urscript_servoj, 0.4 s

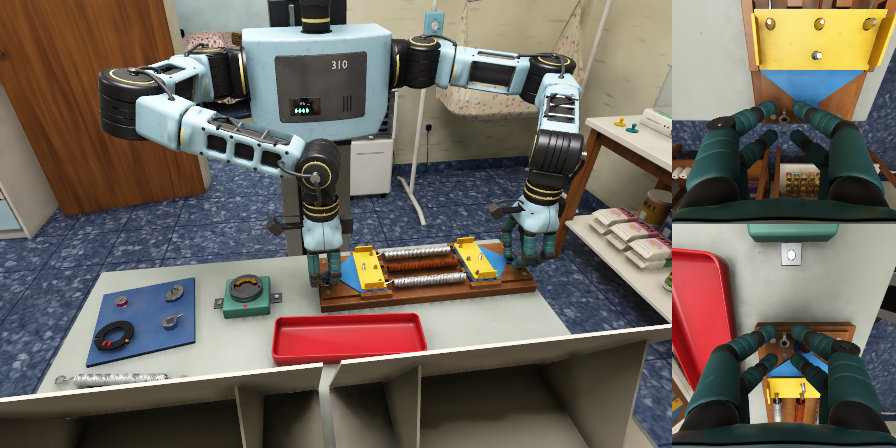R joints 97 26 -108 101 93 -74 -103, 443 -57 41, 0 0 -100, -100 7 0, 14, tips 19 -15 131, 19 15 131, -19 15 131, -19 -15 131. L joints 83 67 -91 102 85 -83 31, 469 329 40, 0 0 -100, -100 7 0, 15, tips 19 16 131, 19 -16 131, -19 -15 131, -19 15 131. Torso joints 649. Base. Camera 997 -133 535, -81 15 -56, 19 98 -1
servoj([1.6966, 0.4499, -1.8793, 1.7576, 1.6313, -1.2984, -1.7931]) # right
rq_move(223) # right
set_thumb([0.019, -0.015, 0.131]) # right
set_index([0.019, 0.015, 0.131]) # right
set_middle([-0.019, 0.015, 0.131]) # right
set_ring([-0.019, -0.015, 0.131]) # right
servoj([1.4445, 1.1676, -1.5866, 1.7751, 1.4891, -1.4523, 0.5440]) # left
rq_move(220) # left
set_thumb([0.019, 0.016, 0.131]) # left
set_index([0.019, -0.016, 0.131]) # left
set_middle([-0.019, -0.015, 0.131]) # left
set_ring([-0.019, 0.015, 0.131]) # left
set_torso([0.649])
set_base([0.000, 0.000, 0.0000])

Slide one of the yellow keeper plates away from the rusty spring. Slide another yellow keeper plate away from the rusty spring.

servoj([1.7109, 0.4547, -1.8609, 1.7615, 1.6494, -1.3216, -1.7965]) # right
set_middle([-0.019, 0.016, 0.131]) # right
set_ring([-0.019, -0.016, 0.131]) # right
servoj([1.4722, 1.1714, -1.5877, 1.7794, 1.5057, -1.4747, 0.5430]) # left
rq_move(223) # left
set_index([0.019, -0.015, 0.131]) # left
